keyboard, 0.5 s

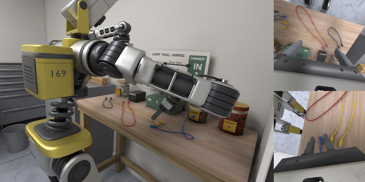R 112 287 713, -53 82 22, 39 0 92, 32. L -82 47 937, 0 100 0, -76 0 65, 110. Base. Camera 352, 2 22 97, 100 -7 0

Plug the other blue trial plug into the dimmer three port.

R> f10
